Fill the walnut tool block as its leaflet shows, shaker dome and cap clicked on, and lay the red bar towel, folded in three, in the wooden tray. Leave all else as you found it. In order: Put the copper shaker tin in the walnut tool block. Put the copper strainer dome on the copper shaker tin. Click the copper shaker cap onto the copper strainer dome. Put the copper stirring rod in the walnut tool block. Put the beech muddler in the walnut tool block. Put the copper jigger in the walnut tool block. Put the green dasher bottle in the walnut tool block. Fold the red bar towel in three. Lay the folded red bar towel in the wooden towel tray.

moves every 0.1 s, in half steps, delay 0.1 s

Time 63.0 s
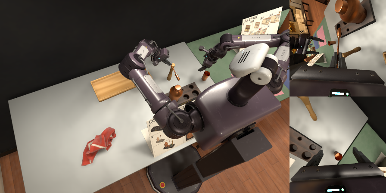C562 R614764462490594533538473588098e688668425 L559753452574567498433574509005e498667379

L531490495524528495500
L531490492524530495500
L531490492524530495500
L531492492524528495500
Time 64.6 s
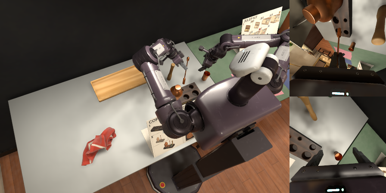C562 R614764462490594533538473588098e688668425 L583753442571567477494538592005e511665386

L502514472524528495500e508502504
L502514474524530495500e507502503
L503516473522530497500e505510504
L502518474522530497500e505510504
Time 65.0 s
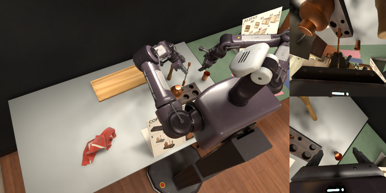C562 R614764462490594533538473588098e688668425 L584757437568569474516521597005e512664386

L500522476524530495500e508508504
L501524477522528497500e508510504
L502528482513518498500e506522505
L501530487506508498500e502528506
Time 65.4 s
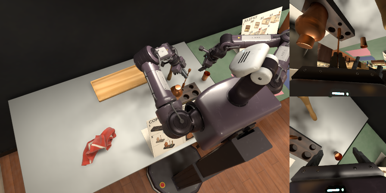C562 R614764462490594533538473588098e688668425 L584762432564571471538503593005e513666387

L500520493e503520505
L498506497e502510503
hold
hold
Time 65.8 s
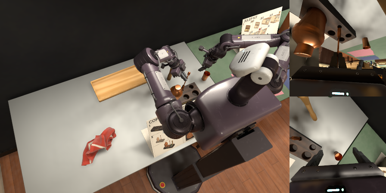C562 R614764462490594533538473588098e688668425 L584766431563572471541501591005e513669387

hold
hold
L499504496502500499500
L501512494
L501518494
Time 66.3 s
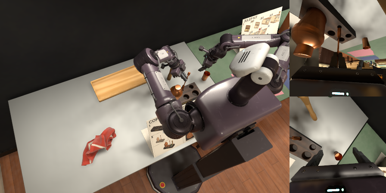C562 R614764462490594533538473588098e688668425 L585767430564572471541500591005e513669387

L499518496
L498520497
L499524498
L500528497
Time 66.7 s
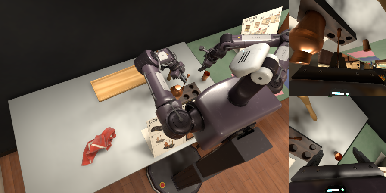C562 R614764462490594533538473588098e688668425 L585772430564572471541500591005e513672388

L499528496503500500500
L499524496
L498520497e506526501
L498510497e501524502
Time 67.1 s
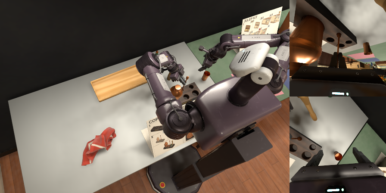C562 R614764462490594533538473588098e688668425 L585778430563572472541499591005e515677388

L498502497e502512499
Le506504505
hold
hold
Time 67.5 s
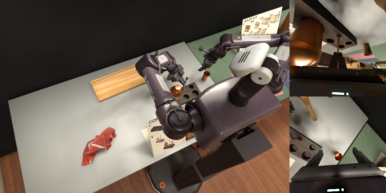C562 R614764462490594533538473588098e688668425 L585779430564572472541499591005e515679388

L500498497500500500521
hold
hold
hold
L499498496
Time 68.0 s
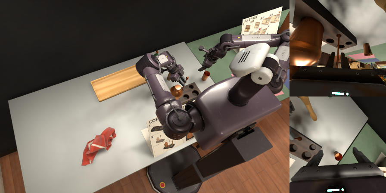C562 R614764462490594533538473588098e688668425 L585779430564572472541499591025e515679388

hold
L496496498
L488488501
L479478505
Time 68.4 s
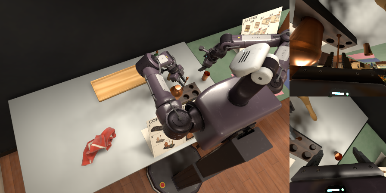C562 R614764462490594533538473588098e688668425 L585779430564572472541499591026e515679388

L467464509
R498498497 L459452507501500504500
R485492496497500502500 L449444497505500511500
R470486496495498503487 L440442484508500519500
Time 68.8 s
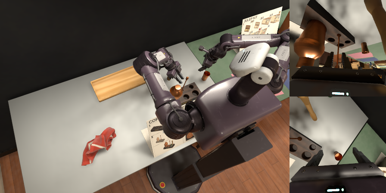C562 R614764462490594533538473588098e688668425 L578772433563573472541499591026e512673387

R445476495492496506500 L435440470510500525500e468416469
R422466494490496510471 L431438458511500526500e464420459
R409462496488498511500 L426446447511500526500e464426452
R403466495487496509460 L424462438511500526500e461442449
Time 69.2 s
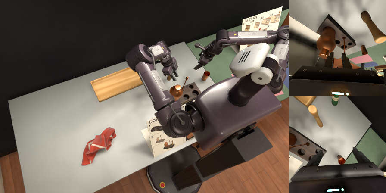C562 R603759462485595527537480591098e681666429 L564759427549584479541499591026e503654379

R402472496489496508466 L424488431511500526500e458470451
R402478496489496508500 L423510429511500526500e455490454
R402490496488496511500 L418522433508500526500e453506457
R407506497490496510500 L416526440508500526500e453514457
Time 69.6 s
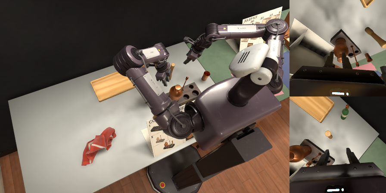C562 R582753462478596517536491593056e666663435 L548755413532594487541499591026e493646367

R430532498492498506500 L414526441510502525500e449526453
R453550499495498506500 L412522442510502525500e449528445
R476546497 L415518445510500525500e453530445
R496534498 L423516449509500523500e459532446
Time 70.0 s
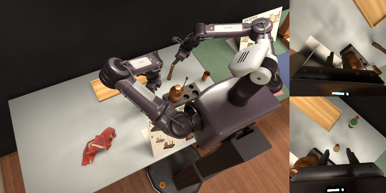C562 R565759462472596510534500594056e653667439 L528761401514599494541500591026e481650355

R503516498 L443512462507500517500e470530458
L464508477504500512500e483518476
L483502490
hold
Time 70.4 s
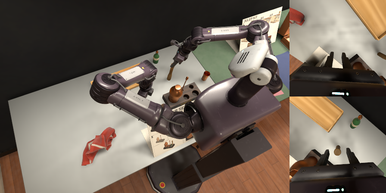C562 R564764461471595510534500594056e652669439 L515764393500600500541500591026e474656344

L502500499
hold
R503498498
hold
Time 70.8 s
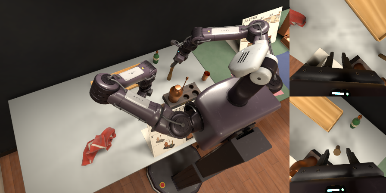C562 R564764462471595510534500594056e652669439 L514764392500600500541500591026e473656344

L503498498
R502498496
hold
R502498499
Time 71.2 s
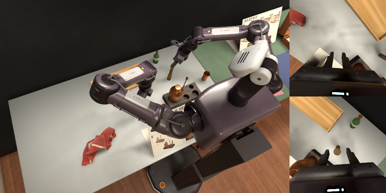C562 R564764461472595510534500594056e652669439 L514764392500600500541500591026e473656344

hold
hold
R500514497
R499528496
R499536496
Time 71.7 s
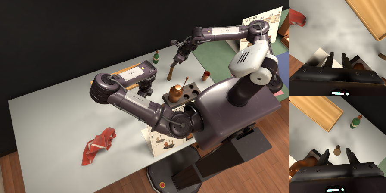C562 R564765462472595510534500594056e652670439 L514764392500600500541500591026e473656344

R500532497
R500520497
R500504497500500500500
hold
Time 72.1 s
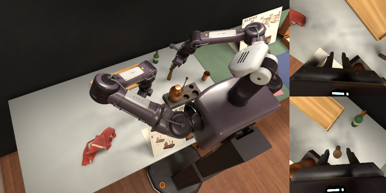C562 R564772461472595510534500594056e650674440 L514764392500600500541500591026e473656344

R502496499500500500464
hold
hold
hold
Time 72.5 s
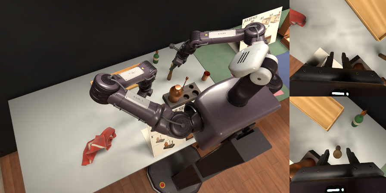C562 R564772461472595510534500594056e650674440 L514764392500600500541500591026e473656344

hold
hold
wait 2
R502500496500500500491
hold
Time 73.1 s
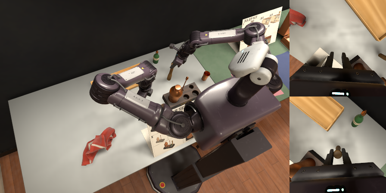C562 R564772461472595510534500594026e650674440 L514764392500600500541500591026e473656344

hold
R502500499
hold
hold
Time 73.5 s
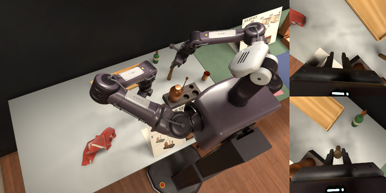C562 R564772461472595510534500594026e650674440 L514764392500600500541500591026e473656344

hold
R502482499e500486500
R503464498e502478499
R511446492500498500500e515472497
R526438484500494500500e530470494
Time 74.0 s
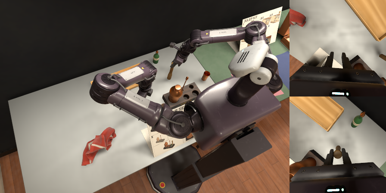C562 R564768461472595510534500594026e651671440 L514764392500600500541500591026e473656344

R546434472501488502500
R569440459500486500500
R580448451500484500500
R587458446500484500500
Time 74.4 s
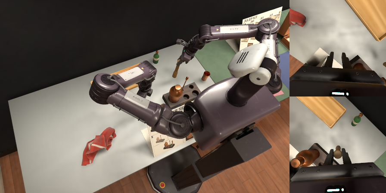C562 R573755456471595508527500596026e663665436 L514764392500600500541500591026e473656344

R590470444500484500500e592494457
R589482442500484500500e586504452
R578504447500484500500e571516455
R564526455500488500500
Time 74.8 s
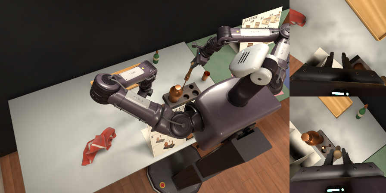C562 R593748444470595505515499599026e684664427 L514764392500600500541500591026e473656344

R538538473500492500500
R513536491
R502520499499500498500
hold
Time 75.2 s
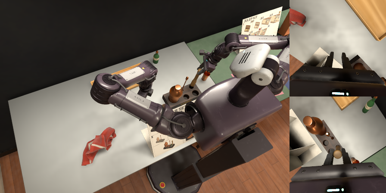C562 R602755438469595503508499600026e693668421 L514764392500600500541500591026e474656344

R499498496
hold
hold
hold
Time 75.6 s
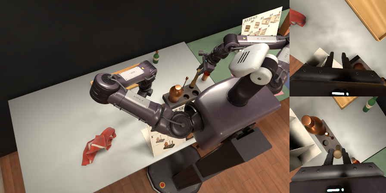C562 R601756438470595503508500600026e692668421 L514764392500600500541500591026e473656344

hold
R499500498
hold
hold
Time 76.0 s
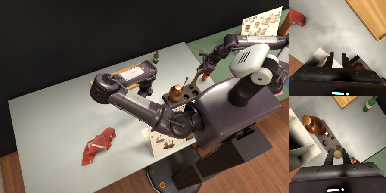C562 R601756438470595503508500600026e692668421 L514764392500600500541500591026e473656344

hold
R499506496
R499514496
R500518497
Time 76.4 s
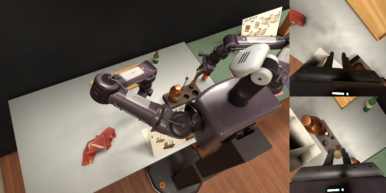C562 R601757437470595503508500600026e692669422 L514764392500600500541500591026e473656344

R499518498
R500520497
R500524497
R500528497
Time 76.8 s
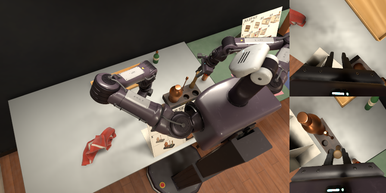C562 R601762438470595503508500600026e691670423 L514764392500600500541500591026e473656344

R500530497
R499526498
R500522497
hold
